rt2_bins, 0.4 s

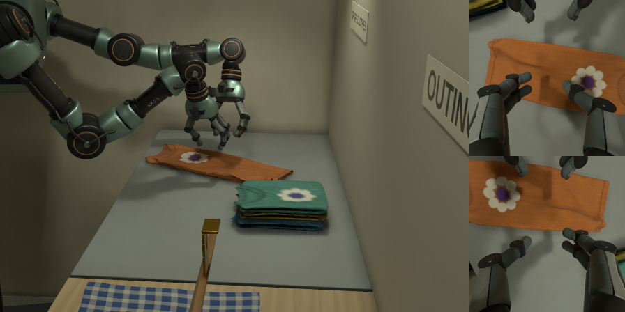R 571 -132 115, 26 25 -93, 84 -54 9, 48, tips 0 -33 146, 12 32 147, -12 32 147. L 635 -35 114, -12 -35 -93, -84 54 -9, 48, tips 0 33 145, 12 -32 147, -12 -32 146. Base. Camera 329 -1717 628, 18 93 -33, 98 -19 2

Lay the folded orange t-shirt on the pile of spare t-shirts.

0 128 128 128 128 128 128 157 128 128 128 128 128 128 128 128 128 128 128 128 128 128 128 158 128 128 128 128 128 128 128 128 128 136 209 107
